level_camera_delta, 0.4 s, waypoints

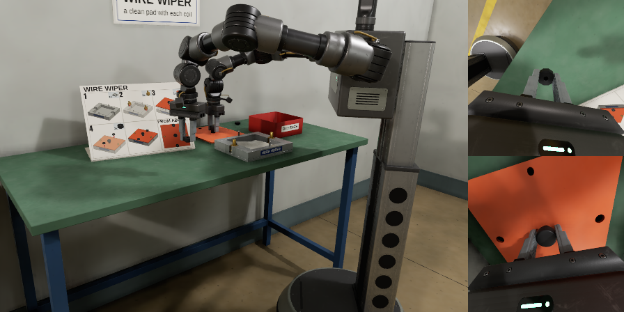R -88 448 1804, 1 100 0, 67 0 -74, 35. L -148 344 1254, 0 100 0, -92 0 40, 27. Base. Camera 481, 1 31 95, 100 -2 0

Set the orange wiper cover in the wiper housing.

R516405495500500500465 L500500500500500500473 B500500500
